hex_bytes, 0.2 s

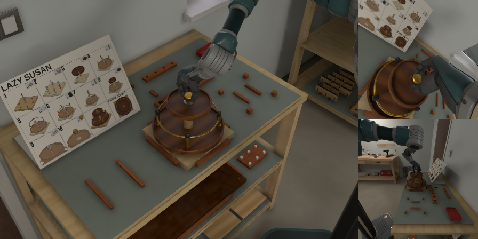R 28 865 987, 0 100 0, -60 0 80, 25, tips 15 25 124, 24 65 126, 6 66 125, -10 42 56, -22 42 51. Base. Camera 1066, 0 70 71, 100 0 0

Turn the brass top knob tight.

7F67F680E80C7F8D1DE32800800800800800800800800800800800800800800800800800800
